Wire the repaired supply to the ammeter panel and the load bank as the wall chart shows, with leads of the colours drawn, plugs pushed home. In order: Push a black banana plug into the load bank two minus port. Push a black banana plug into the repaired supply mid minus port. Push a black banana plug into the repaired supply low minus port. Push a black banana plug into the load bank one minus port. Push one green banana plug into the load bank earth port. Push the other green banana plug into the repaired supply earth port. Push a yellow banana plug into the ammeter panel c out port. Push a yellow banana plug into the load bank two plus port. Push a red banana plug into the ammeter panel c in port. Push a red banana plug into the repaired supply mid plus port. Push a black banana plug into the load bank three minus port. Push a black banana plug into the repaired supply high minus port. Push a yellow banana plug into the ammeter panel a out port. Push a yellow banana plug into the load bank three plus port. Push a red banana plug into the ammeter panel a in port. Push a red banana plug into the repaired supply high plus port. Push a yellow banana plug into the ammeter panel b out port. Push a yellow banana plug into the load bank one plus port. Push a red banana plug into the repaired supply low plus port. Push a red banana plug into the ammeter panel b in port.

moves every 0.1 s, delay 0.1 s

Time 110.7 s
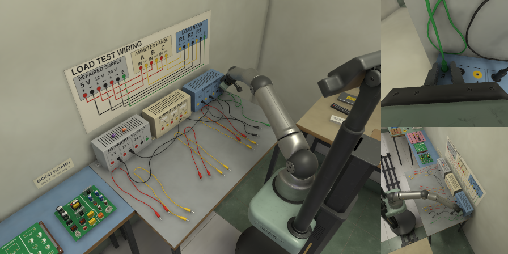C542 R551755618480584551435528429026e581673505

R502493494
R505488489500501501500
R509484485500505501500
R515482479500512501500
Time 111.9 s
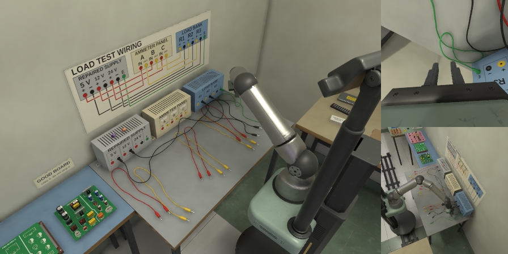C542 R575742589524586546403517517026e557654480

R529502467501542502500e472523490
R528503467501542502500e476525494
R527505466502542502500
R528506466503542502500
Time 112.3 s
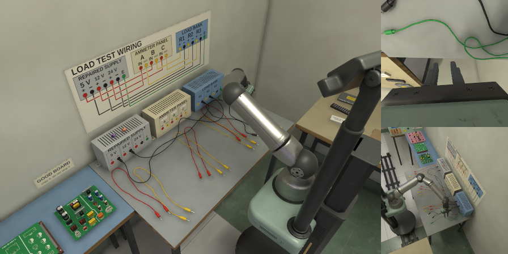C542 R590743572545586523438511578026e544664475

R526507466503542501500
R526509466503542500500
R524511467503542500500
R523512468503541500500
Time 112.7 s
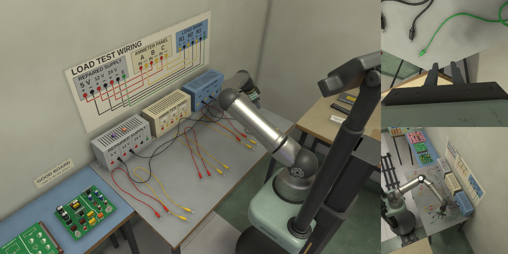C542 R601747558550587496497506600026e542672478

R520512471503539499500e503518513
R516512475503536499500e504519514
R512510482502529499500
R508507488501519499500
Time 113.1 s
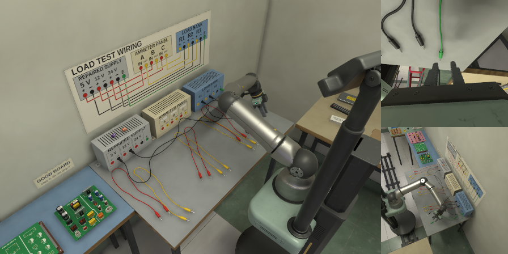C542 R609752547543587475549501587026e543679483

R503504494500511499500
R501502498
hold
hold
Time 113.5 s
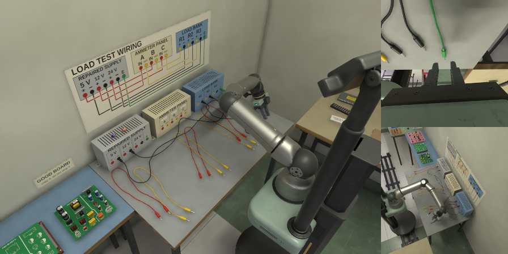C542 R610753545541586471558500582026e544681485

R501505499
R503513498
R505522496
R507527495
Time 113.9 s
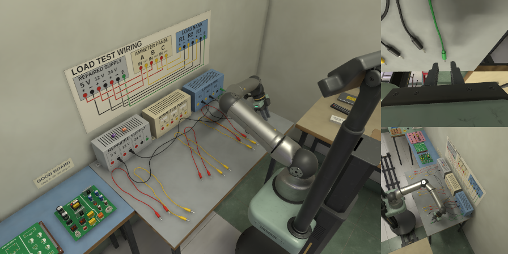C542 R611758544541586471557500582026e544683486

R506523495
R504516497
R501507499
R500502500
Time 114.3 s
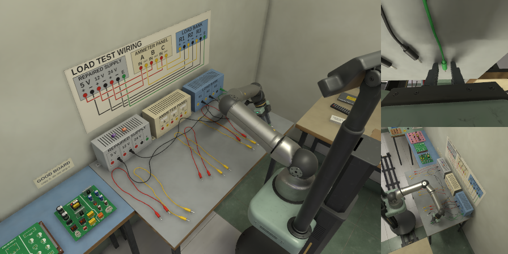C542 R613766543541586471557500582026e544686487

hold
hold
R500500500500500500474
hold
hold
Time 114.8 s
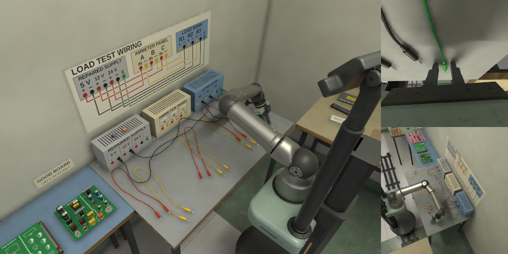C542 R613766543541586471557500582011e544686487

hold
R500499500
R499494499
R496488498500499500500
R489481495500496500500
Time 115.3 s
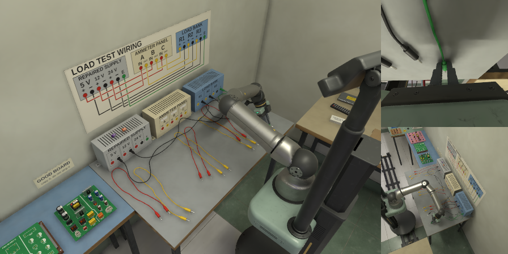C542 R613764543541586471557500582010e544684486

R479476491500491500500e482485475
R466474485500482500500
R456476481500475500500
R449479479500470500500
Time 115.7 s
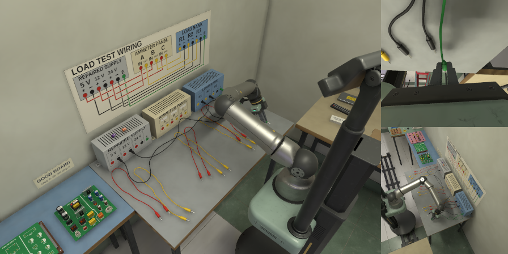C542 R604755539545587478544500590010e537678475

R446484478500468499500
R444487479500466499500e482479432
R443489479500466500500e489481435
R442491479499466500500
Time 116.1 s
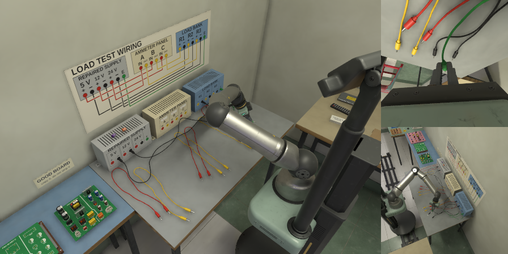C542 R580747529550587502496500600010e527667445

R440493480499466500500
R440495481500467500500
R439495480500467500500
R438496480500466500500
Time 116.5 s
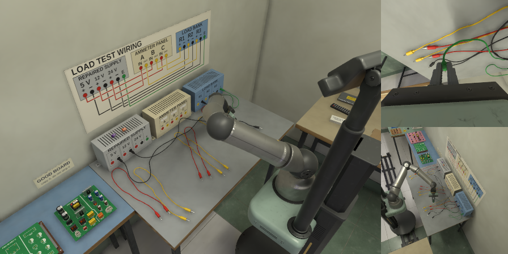C542 R551744518541586529441500581010e529656415

R437498481500466501500
R436499482500466501500
R436500482500466500500
R435502482500466500500
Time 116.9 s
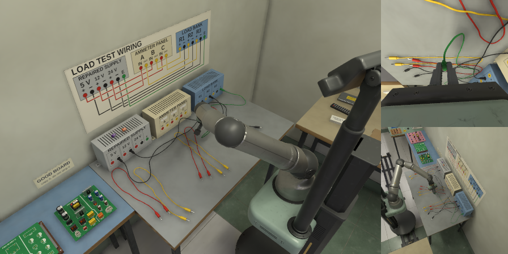C542 R526743510523587544411500546010e534651407

R435503482500466501500
R435503483500466501500
R434504484500465501500e504493515
R434507486499465500500e501496523
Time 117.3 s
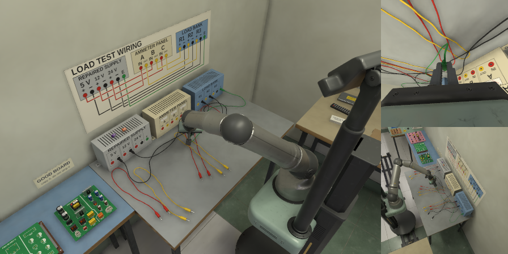C542 R497744502498586550400500495010e538646406

R434509488499466500500e499498533
R436511492500468501500
R439513496500471501500
R450515501499478501500
